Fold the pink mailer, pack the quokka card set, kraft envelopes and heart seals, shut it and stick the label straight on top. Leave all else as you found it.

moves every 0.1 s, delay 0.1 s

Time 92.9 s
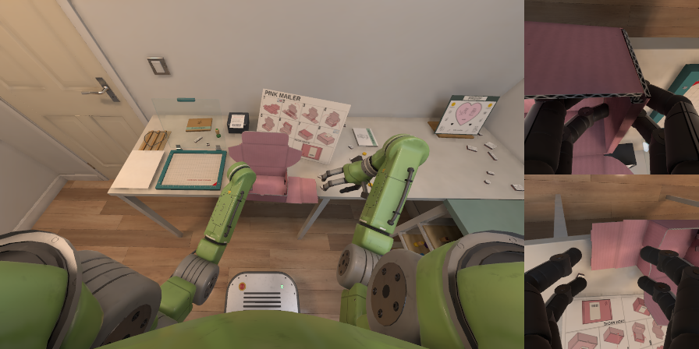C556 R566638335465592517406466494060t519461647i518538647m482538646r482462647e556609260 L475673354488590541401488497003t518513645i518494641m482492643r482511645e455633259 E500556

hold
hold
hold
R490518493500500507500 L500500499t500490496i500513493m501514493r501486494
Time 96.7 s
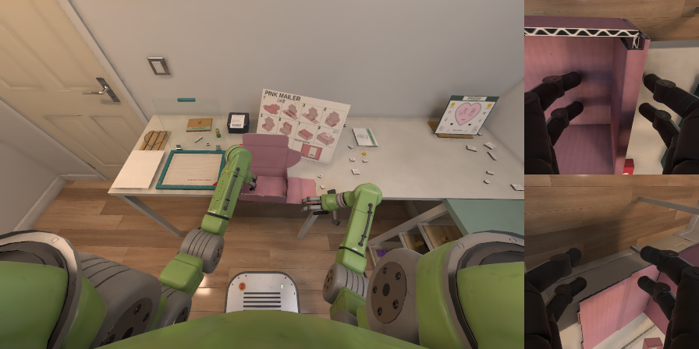C555 R553682333443580517418443494060t519461647i518538647m482538646r482462647e553631253 L477677358496599516400495506064t518541647i518460647m482459647r482540647e458627275 E500556

R500482504 Li500491502
R499476499
R498476501
R493479511499500503500 Li500490502
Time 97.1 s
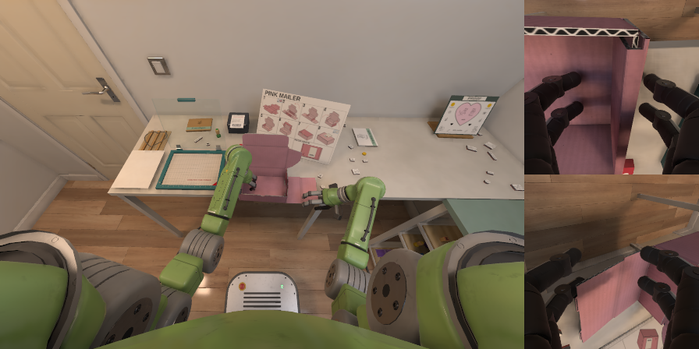C555 R553674335443580517418443494060t519461647i518538647m482538646r482462647e554629256 L477677358496599516400495506064t518541647i518460647m482459647r482540647e458627275 E500556

R489481523498499506500
R489479528497499508500
R490475526496499508500
R489471521496499507500r500501499 Li500490501
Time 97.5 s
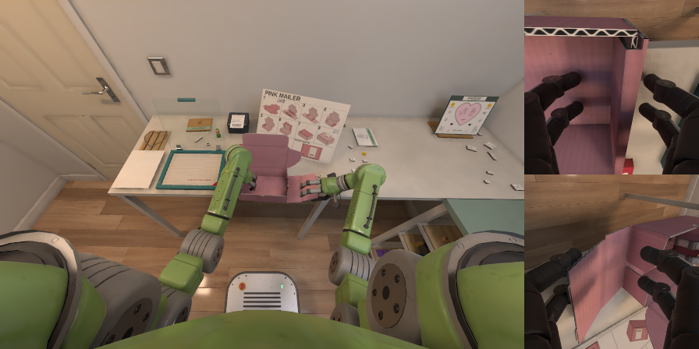C555 R549666343436576514423436496060t519461647i518538647m482538646r482461647e557625263 L477677358496599516400495506065t518541647i518460647m482459647r482540647e458627275 E500556

R486470517497499506500r500502499 Li500489501
R481471514r500503499
R476473511499500502500
R471477507499500500500r500503500e493496504
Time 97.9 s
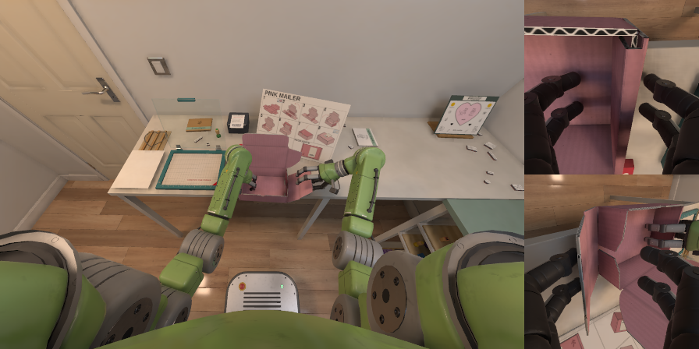C555 R543654350431572510427431498060t519461647i518538647m482538646r482460646e559619271 L476677358496599516400495506065t518541647i518460646m482459647r482540647e458627275 E500556

R468481505500500497500r500503500e490498500 Li500489502
R465485503500500495500r500503500e488499498
R464489503500501493500r500503500e487499498
R463495503500501492500e486501501 Li500488502e501503496
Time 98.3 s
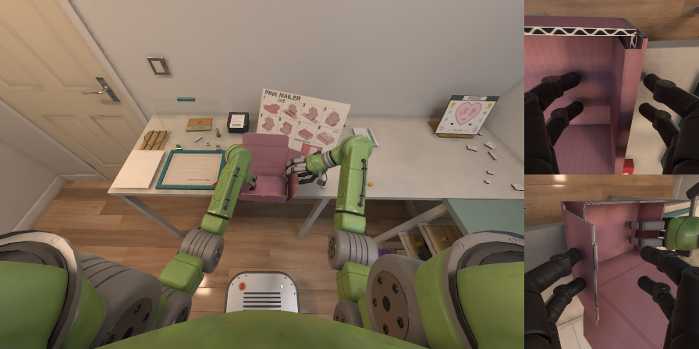C555 R529646352435575510424435499060t519461647i518538647m482538646r482462646e555617272 L476677358496599516400495506065t518541647i518460646m482459647r482540647e458627275 E500556

R463498504500501491500e486500502
R464505504500501490500t500501499e486502504 Le501502496
R466514502499501490500e486505503 Le501502496
R471523501499501490500 Li500488501
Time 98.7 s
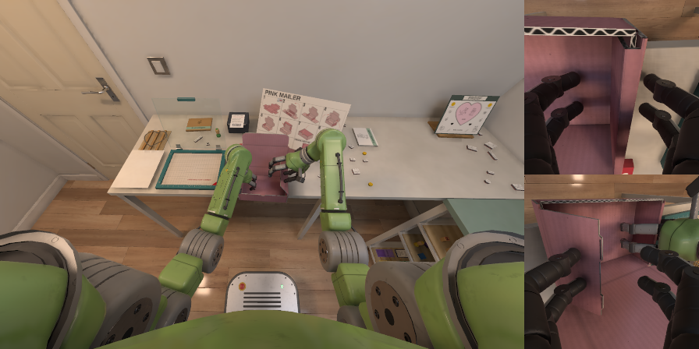C555 R515646353447584511416446500061t519461647i518538647m482538646r482462646e549617273 L476676358496599516400495506065t518541647i518460647m482459647r482540647e459626275 E500556

R477527501500500490500t500503500
R487520501500500494500r500499500
hold
Rt500501500
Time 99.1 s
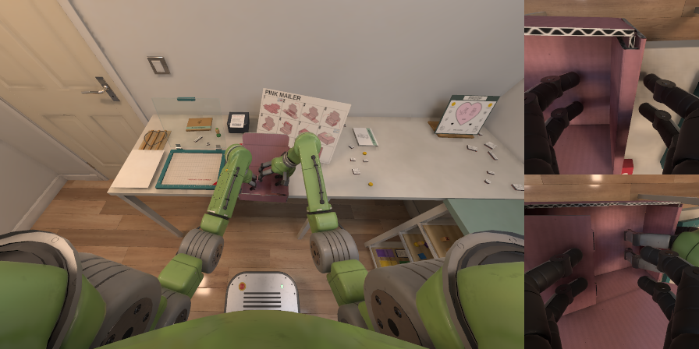C555 R508655354457590510410456501059t519463646i518538647m482538646r482463646e545619274 L477676358496599516400495506066t518541647i518459646m482459647r482540647e459626275 E500556

R501501499
R503499499
R517487499501500505500t500499501
R533475498501500509500 Li500488502
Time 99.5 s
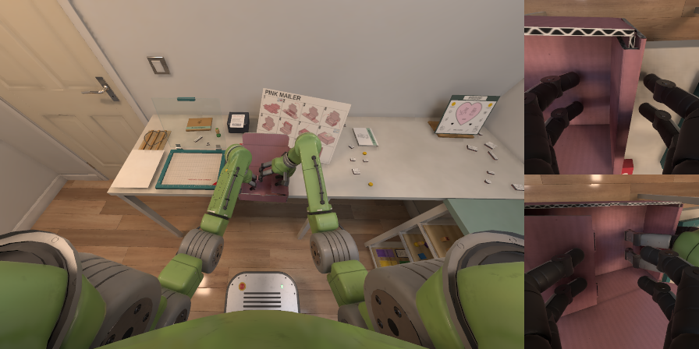C555 R508654353456589510410456501057t519465646i518538647m482538646r482463646e545619274 L477676358496599516400495506066t518541647i518459646m482459647r482540647e459626275 E500556

R545471496502499512500
R550476496504499512500t499498500
R552484495505499512500t499498500 Li500489502
R553491495505498511500
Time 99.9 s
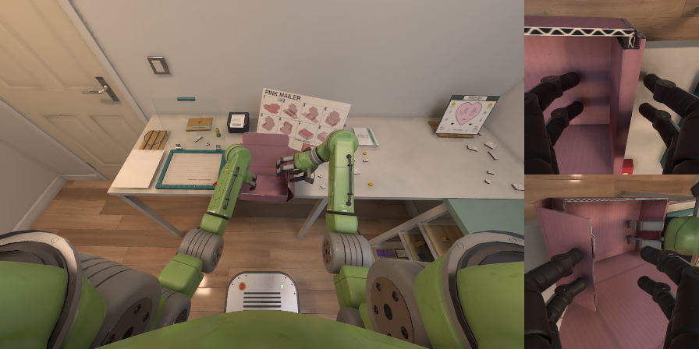C555 R526643352442580514419442498059t518462647i518538647m482538646r482463646e552617272 L476676358496599516400495506066t518541647i518459646m482459647r482540647e459626275 E500556

R554499496505498510500t501500500
R553508497504498508500
R551518498504499504500
R545522500504500501500
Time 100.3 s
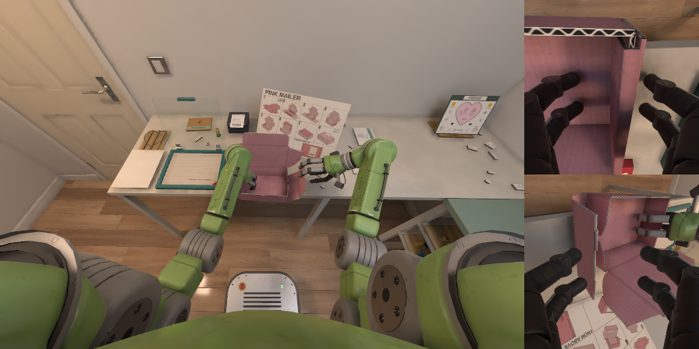C555 R548644351431571517428432491060t519462647i518538647m482538646r482463646e560615271 L477676358497599516400495506065t518541647i518459647m482459647r482540647e459626275 E500556

R527516500
R509506500 Li500487501
R500501500
hold
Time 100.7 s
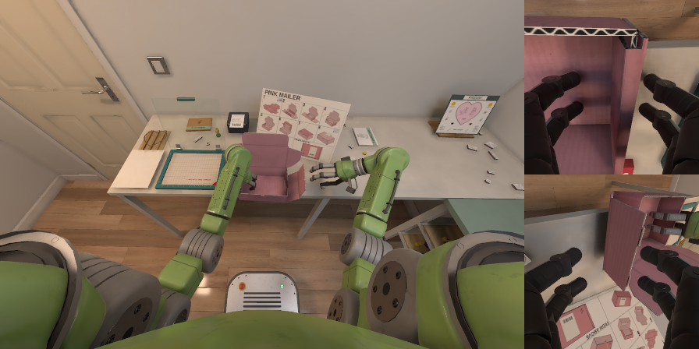C555 R557649351431570519428432490060t519462647i518538647m482538646r482463646e564617272 L476676358496599516400495506065t518541647i518460647m482459647r482540647e458626275 E500556

R499503500499501500500t500503500i500497500m500497501r500502501
R499521501497506502500t500509500i500491500m500492501r500508501
R497539502496511504500t500502500i500498500m500498500r500502500
R489538502497511504500t500508499i500488498m500488498r500512498
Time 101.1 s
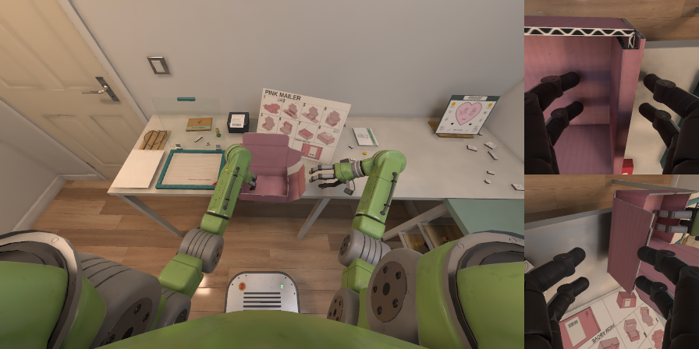C555 R557655351431569521429430495050t519467647i518533647m482534647r482467647e564618272 L476676358496599516400495506066t518541647i518459646m482459647r482540647e459626275 E500556

R480522501499508502500t500503500i500497500m500497500r500503500
R473505501501506501500t500505500i500495500m500495500r500505500
R471493501502504500500t500506498i500491498m500491498r500508498
R470488500503503500500t500515495i500478493m500478493r500522493
